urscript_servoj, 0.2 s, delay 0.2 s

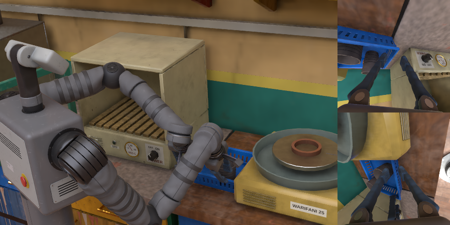R joints 26 -2 9 115 129 150 6, 578 -235 102, 47 21 -86, -81 -28 -51, 28. L joints 100 -13 -119 79 -134 107 -93, 551 -50 96, 43 44 -79, -52 83 18, 42. Camera -501 -1396 1112, 53 73 -43, 78 -62 -8
servoj([0.4598, -0.0420, 0.1652, 1.9984, 2.2526, 2.6195, 0.1056]) # right
rq_move(197) # right
servoj([1.7519, -0.2228, -2.0849, 1.3848, -2.3396, 1.8716, -1.6239]) # left
rq_move(168) # left

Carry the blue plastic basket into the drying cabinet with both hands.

servoj([0.4559, -0.1080, 0.2095, 1.9586, 2.2701, 2.5046, 0.1133]) # right
servoj([1.7231, -0.2119, -2.1013, 1.3674, -2.3540, 1.8427, -1.6167]) # left
